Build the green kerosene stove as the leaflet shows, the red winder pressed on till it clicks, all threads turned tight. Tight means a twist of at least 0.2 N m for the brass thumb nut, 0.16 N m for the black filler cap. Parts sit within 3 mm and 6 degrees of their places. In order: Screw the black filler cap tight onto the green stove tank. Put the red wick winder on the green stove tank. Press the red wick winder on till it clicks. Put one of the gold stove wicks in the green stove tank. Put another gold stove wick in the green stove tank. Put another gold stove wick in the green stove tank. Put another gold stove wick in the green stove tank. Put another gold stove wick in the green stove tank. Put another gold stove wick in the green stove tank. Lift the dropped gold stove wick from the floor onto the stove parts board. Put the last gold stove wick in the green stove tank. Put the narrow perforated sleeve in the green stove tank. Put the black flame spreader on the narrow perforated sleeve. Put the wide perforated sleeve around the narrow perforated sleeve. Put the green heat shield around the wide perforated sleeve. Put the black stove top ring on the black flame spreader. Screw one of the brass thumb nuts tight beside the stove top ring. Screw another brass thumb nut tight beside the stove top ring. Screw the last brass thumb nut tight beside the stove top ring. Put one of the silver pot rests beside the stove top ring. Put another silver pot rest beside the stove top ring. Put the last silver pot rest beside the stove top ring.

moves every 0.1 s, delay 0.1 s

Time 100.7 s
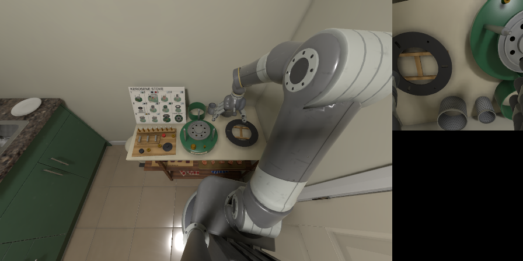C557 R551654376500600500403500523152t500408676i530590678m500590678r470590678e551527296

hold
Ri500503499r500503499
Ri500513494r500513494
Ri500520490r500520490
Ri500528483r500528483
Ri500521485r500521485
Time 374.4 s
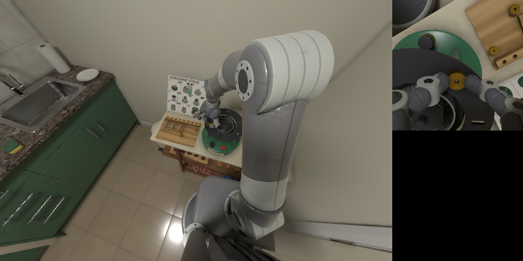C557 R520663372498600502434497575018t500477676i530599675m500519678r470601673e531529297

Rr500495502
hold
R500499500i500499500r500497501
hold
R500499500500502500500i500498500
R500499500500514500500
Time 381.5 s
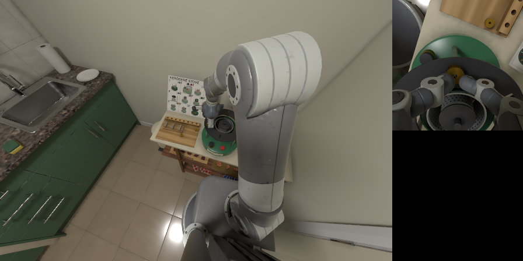C557 R520661373500600503499497600005t500484673i530598675m500512676r470605672e526529295

hold
hold
hold
hold
hold
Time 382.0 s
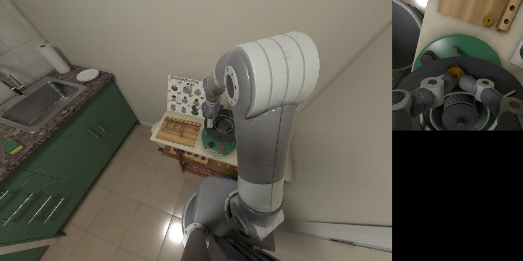C557 R520661373501600503502497600005t500484673i530598675m500512676r470605672e526529295

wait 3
Ri500499500m500468481r500504497
R498505498t500514494i500502498m500474485r500505496
R498504498t500498499i500514492m500495495r500510493
Rt500481502i500517490m500519501r500518486
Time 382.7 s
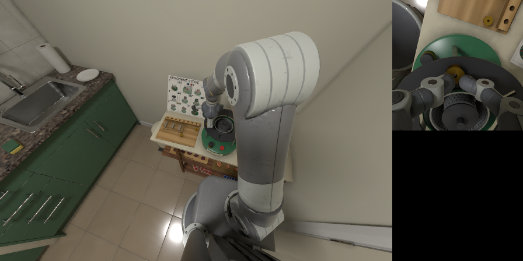C557 R520661372501600503502497600005t500484673i530597675m500512676r470604673e526529295

Rt500475503i500516490m500526502r500516488
Rt500472504i500515489m500527503
R500499500t500483502i500512491m500514501r500506495
R501487500t500494501m500504501r500505496
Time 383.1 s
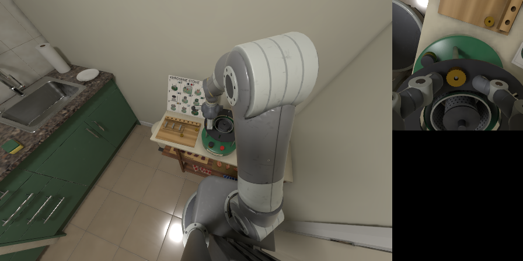C557 R520662372501600503502497600047t500464675i530617663m500534678r470617664e526529295

R500477500t500500501r500505496
R497475500500502500500t500502500i500502498
R492480502499506500500r500505495
R478495506499515500500
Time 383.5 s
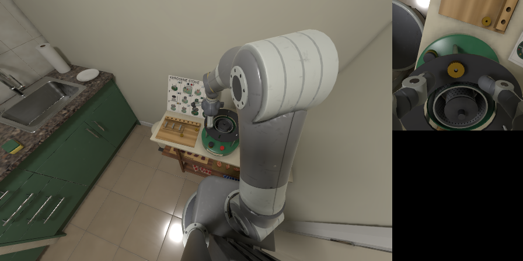C557 R520654372501600503504497600057t500458676i530623659m500539678r470621660e527527291

R465510508500525500500i500503497
R453520511500532499500r500505496
R447523513500537499500e456522516
R445525513501539500500r500504496
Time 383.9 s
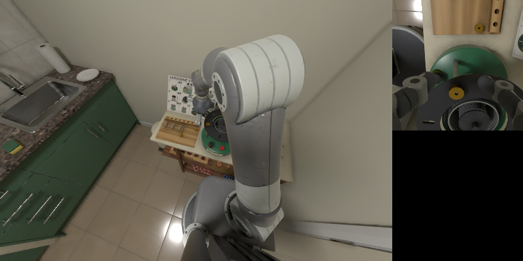C557 R505656375502600502538498593056t500459676i530623659m500539679r470621660e518531294

R446527512502538500500r500501499
R452535511502535500500
R459543509502530500500
R469551507501522500500
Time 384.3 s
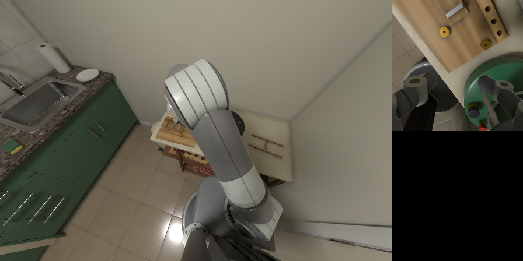C557 R482669381504600501582496557056t500459676i530622659m500538679r470625656e498544301

R480556505501514500500
R491559503501507501500
R498557501
R502546500501501501500
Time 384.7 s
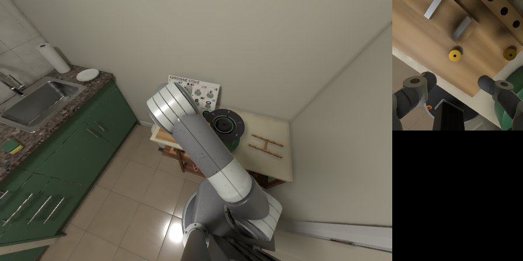C557 R472693383505600500593495536056t500459676i530622659m500538679r470625657e486561309

R502531500
R501515500
hold
hold
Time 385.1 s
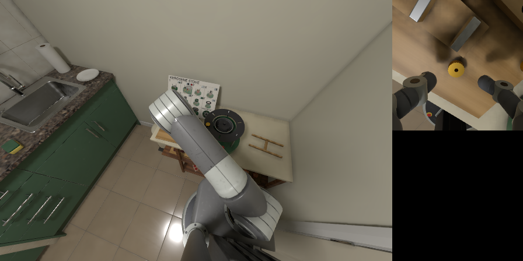C557 R472708383505600501594495535056t500459676i530622659m500538679r470625657e483569314

hold
R501508500t500504500i500502498m500495500
R501515500t500505500m500494500
R501518500t500505500m500494500
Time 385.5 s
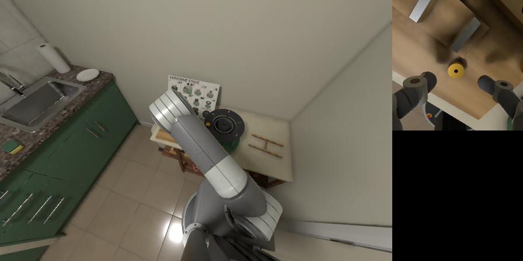C557 R472709383505600501594495535055t500460676i530622659m500538679r470625657e483570314

R500515500t500505500i500503497m500494500
R501511499t500505500m500494500
R500507500t500505500m500494500
Rt500505500m500494500
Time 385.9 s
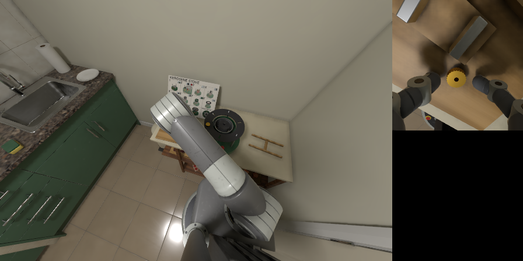C557 R473716383505600501594495535041t500465676i530621660m500530678r470625657e482574316

Rt500505500m500494500
R501501500t500505500m500494500
Rt500505500m500494500
Rt500505500m500494500
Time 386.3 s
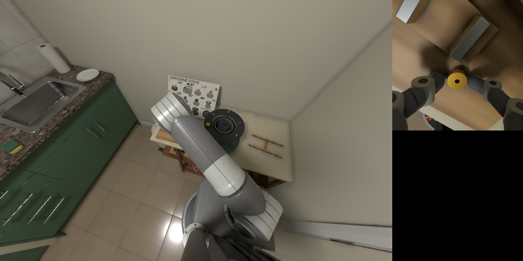C557 R472717383504600501594495535029t500470676i530621660m500523679r470625657e483575317

Rt500505500m500494500
Rt500501500m500498499
Rt500507497i500502498m500488495r500497503
Rt500514495i500499501m500478490r500493506
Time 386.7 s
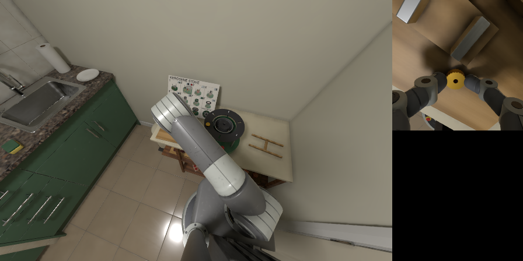C557 R473717383504600501594496535022t500473676i530621660m500519679r470625657e483575317

Rt500520492i500495504m500471486r500493506
R500498500t500519493i500493506r500492506
R500487500i500492506r500492506
R500472500i500493505r500492506
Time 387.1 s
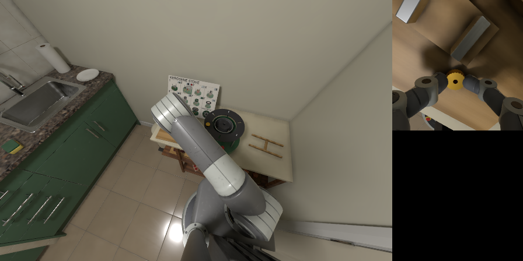C557 R473717383505600501594495535019t500475675i530616664m500517678r470618663e483575317

R500455500r500492505
R501443499i500499501r500492505
R501436500500499500500r500492505
R503436500500498500500r500492505
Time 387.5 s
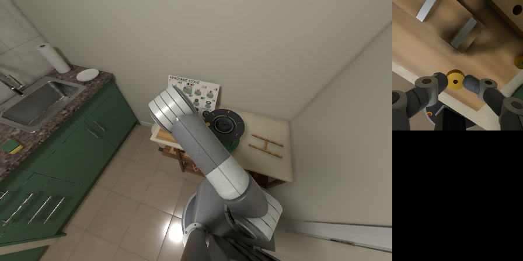C557 R473699383504600502594495535019t500475675i530607671m500517678r470607670e485563310

R513438503500495499500e517469481
R525443505499490499500e522471486
R539454508499485500500
R551466511499480500500
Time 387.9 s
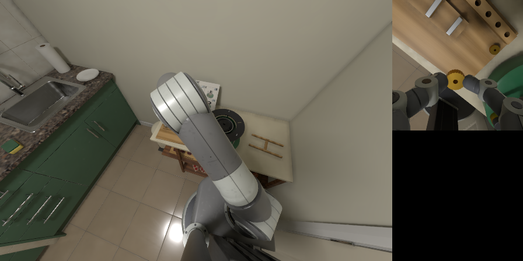C557 R478672384504600503590495542019t500475675i530608670m500517678r470600675e494548302

R558478512499477500500
R561485513499476500500
R562489513499476500500
R562490513499476500500
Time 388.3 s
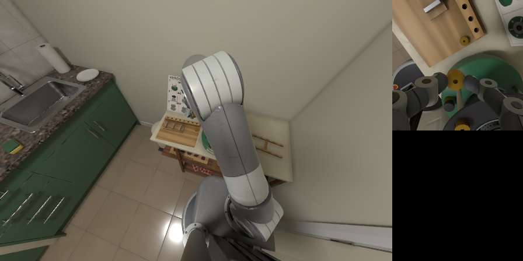C557 R506660390502600503568496573019t500475675i530608670m500517678r470600675e514538305

R563490512500476499500
R562489512500476499500
R562489512500476500500
R561490513500476500500
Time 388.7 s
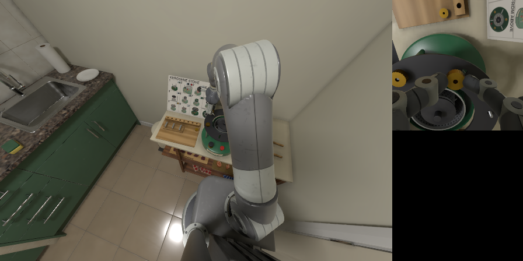C557 R530656395502600504541496591019t500475675i530608670m500517678r470600675e525536307

R554494511501478500500
R543499509501483499500
R527508506500489499500
R513515503500495500500
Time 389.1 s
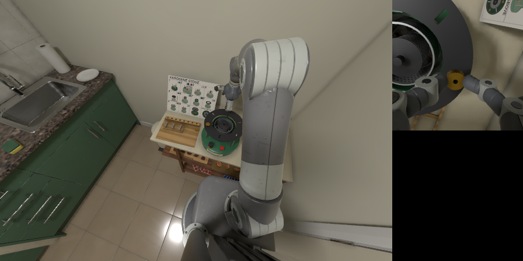C557 R553654399500600505510495599019t500475675i530608670m500517678r470600675e537537311

R505512501
hold
hold
hold
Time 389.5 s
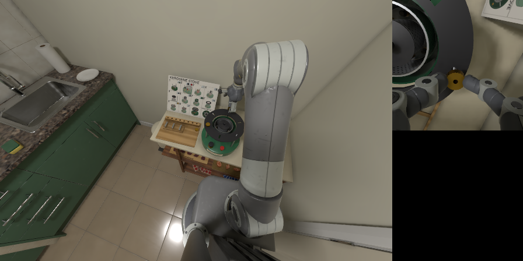C557 R557658400500600505505495600019t500475675i530608670m500517678r470600675e539538314

R500500500500499500500
R500503500
R500507499
R499510499e496503504
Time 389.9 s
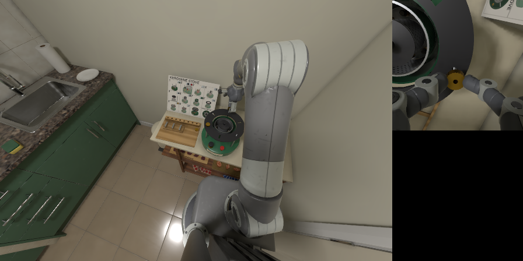C557 R557658400500600505504495600019t500475675i530608670m500517678r470600675e539539314

R499510500e497504504
R500508500500511500500e494504503
R501504500500532500500
R501500499500548500500
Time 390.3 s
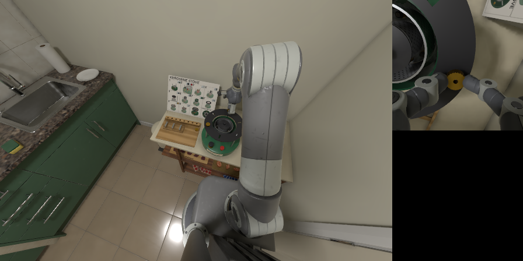C557 R557662400500600505511495599019t500475675i530608670m500517678r470600675e537540316

R501500499501553500500
R501500499501547500500
R501500499500527500500
hold
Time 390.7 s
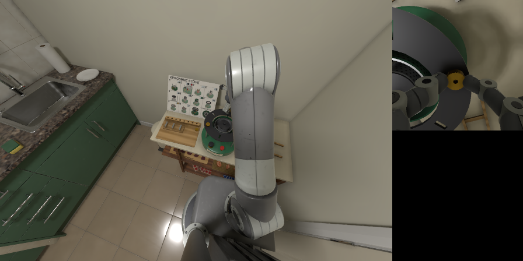C557 R557662400503600504575495566019t500475675i530608670m500517678r470600675e529542317

hold
R500499500t500517494m500475489
Rt500508498m500488496
Rt500499500m500500501
R501499500t500498500m500501500
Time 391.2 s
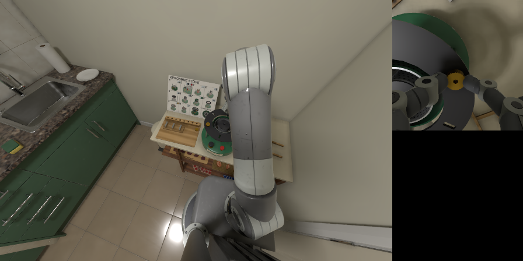C557 R557662400504600503579495561019t500475675i530608670m500517678r470600675e529542317

Rt500497499m500502499
R498500500t500497500m500503499
R487499501t500497500m500503500
R478500500t500499500
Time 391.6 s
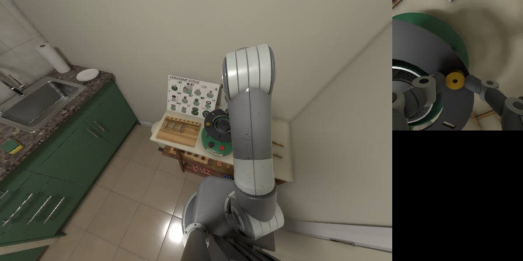C557 R557662400504600504579495561025t500471675i530608670m500520678r470600675e528542317

R489500495t500502500m500500499
R506501487499500500500m500495498
R511501479m500492498
R508500477m500488497
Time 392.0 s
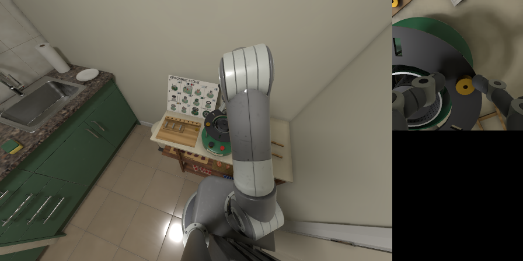C557 R554662398504600504579495561036t500472675i530608670m500531680r470600675e527541314

R514499496m500487497
R523499518m500488496
R512501524i500502499m500497499r500503498
R492501519i500509493m500506501r500513492
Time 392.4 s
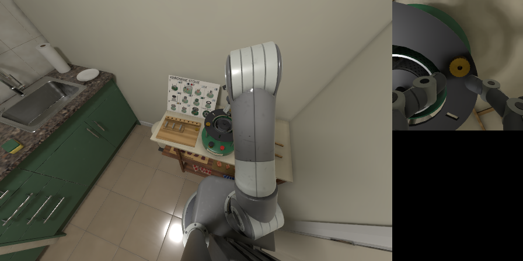C557 R561662397504600503579495561023t500472675i530608670m500519677r470599675e531541316

R487499523i500508494m500508502r500514491
R492501525i500506496
R488502504t500507499i500505496e489501499
R479500479i500504497
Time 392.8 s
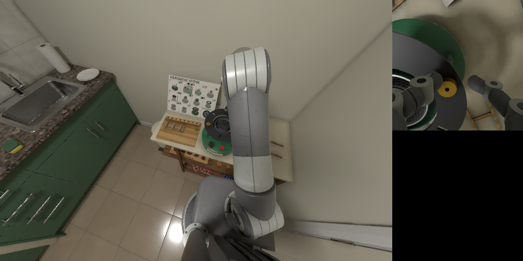C557 R558662406504600502579496561034t500468676i530614666m500525678r470612667e530546321

R488498473i500503497r500502499
R507499480t500500499i500505496m500501500r500506495
R513502480t500499500
R508500478t500498500m500492498
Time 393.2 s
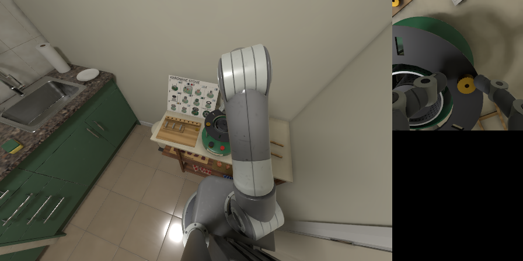C557 R554662398504600504579495561036t500473676i530616664m500533679r470616664e527541315

R514499497m500492498
R524499519m500493498
R513501525i500502498m500499500r500502499
R492501520i500503498m500502501r500503497
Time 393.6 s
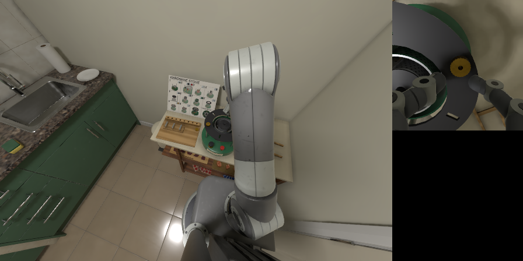C557 R561662397504600503579495561029t500472675i530621660m500524677r470619661e530541316

R486499523
R492501525t500506499
R487502504t500507499r500502499
R478500479t500508499r500501500
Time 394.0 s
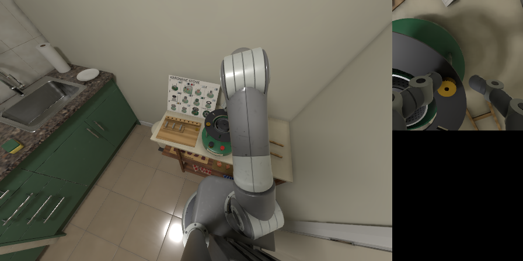C557 R558662406504600502579496561036t500467676i530623659m500526678r470622659e529546321

R488498473t500504499
R507499480t500501500i500501499r500500499
R513502480t500498500r500501499
R508501479m500492498r500501499
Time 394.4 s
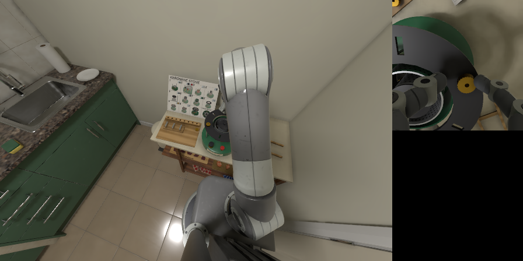C557 R554662398504600504579495561036t500473675i530623658m500533680r470623659e527541315

R514499497m500492498
R524499519m500494498
R514501525m500498499
R493501520m500501500
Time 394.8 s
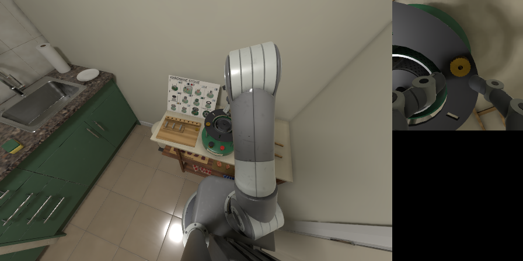C557 R561662397504600503579495561030t500471676i530624657m500525677r470624657e530541316

R486499523t500503500m500502501
R491501525t500506499
R487502504t500507499
R479500479t500507499
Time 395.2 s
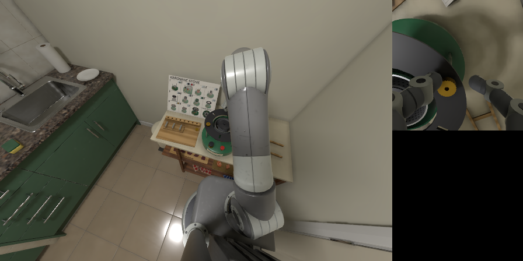C557 R558662406504600502579496561035t500467677i530624657m500526678r470624657e529546321

R488498473t500504499
R507499481t500501500r500501500
R513502480t500499500e501492490
R509501478m500492498
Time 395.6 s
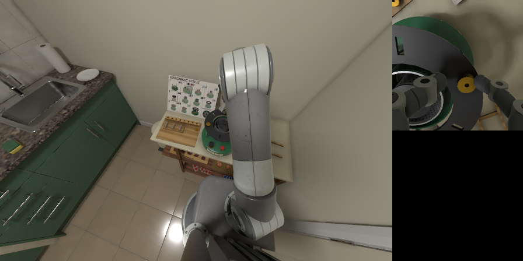C557 R554662398504600504579495561036t500473676i530624657m500532679r470625657e528541315

R514499497
R524499520t500499500m500494498
R513502525m500499500
R492501519m500501500
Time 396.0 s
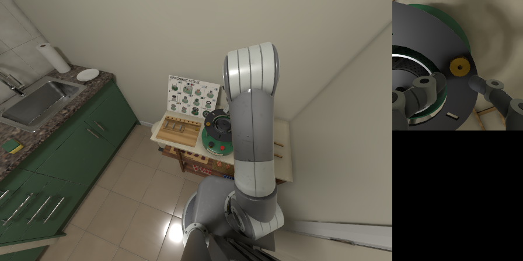C557 R561662397504600503579495561030t500472676i530624657m500525677r470624658e530541316

R486499523m500502501
R491501526t500506499
R487502504t500507499
R479500479t500507499
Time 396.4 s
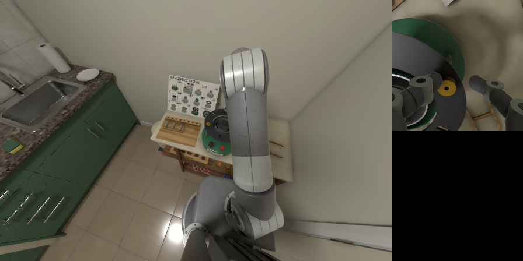C557 R558662406504600502579496561036t500467677i530624657m500526678r470624658e529547321

R488498473t500504499
R506500481t500500499
R513503480t500499500
R509501478m500493498
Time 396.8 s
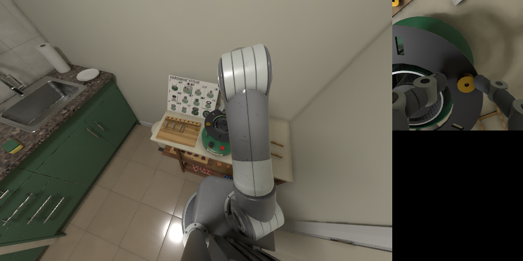C557 R554662398504600504579495561036t500473675i530624657m500532679r470624658e527541315

R514499497m500492498
R524499520
R513501526t500499500m500499500
R492501520m500501500
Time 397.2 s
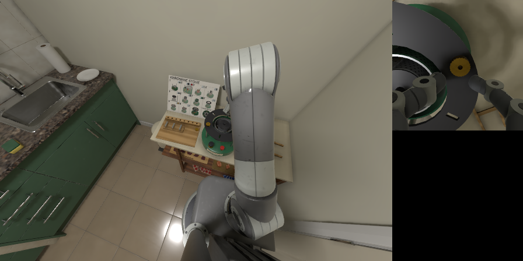C557 R561662397504600503579495561030t500472676i530624657m500525677r470624658e530541316

R486499522m500502501
R491501525t500505499
R487502504t500506499
R479501479t500507499
